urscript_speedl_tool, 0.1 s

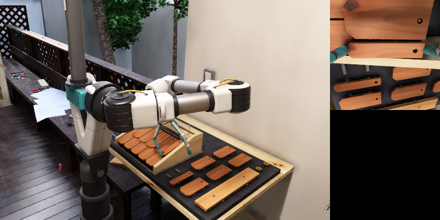R 75 644 1074, 34 94 -6, 93 -33 17, 148, tips 0 -76 200, 68 39 200, -75 43 199. Base. Camera 764, 1 39 92, 100 -3 0

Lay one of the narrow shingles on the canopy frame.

speedl(in_tool([0.002, -0.001, 0.012, 0.00, 0.00, 0.00]), a=5)
rq_move(62)
set_thumb([0.000, 0.000, 0.000])
set_index([0.000, 0.000, 0.000])
set_middle([0.000, 0.000, 0.000])
set_base([0.000, 0.000, 0.00])
